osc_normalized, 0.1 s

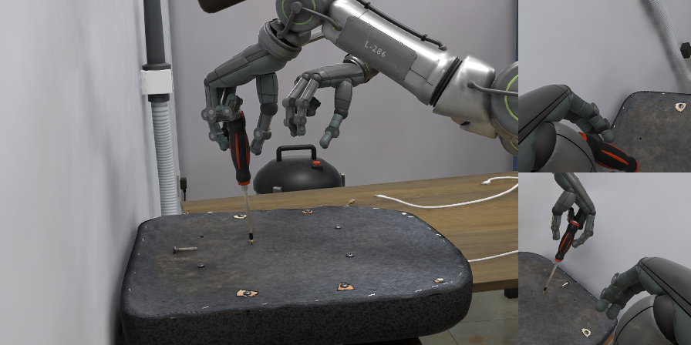R 829 -82 374, 27 41 -87, 70 54 47, 44, tips 18 24 148, 28 86 149, 8 86 149, -12 48 79, -26 47 71. L 912 175 413, 9 1 -100, -90 43 -8, 34, tips 18 -30 148, 28 -81 149, 8 -82 149, -12 -49 76, -26 -47 69. Camera 677 1450 672, 16 -96 -23, -99 -15 -4

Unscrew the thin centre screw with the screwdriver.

[0.000, 0.000, 0.000, 0.000, 0.000, 0.000, 0.22, 0.000, 0.000, 0.000, 0.000, 0.000, 0.000, 0.000, 0.000, 0.000, 0.000, 0.000, 0.000, 0.000, 0.000, 0.000, -0.001, -0.002, 0.002, -0.002, 0.001, -0.014, 0.41, 0.000, 0.000, 0.000, 0.000, 0.000, 0.000, 0.000, 0.000, 0.000, 0.000, 0.000, 0.000, 0.000, 0.000, 0.000]
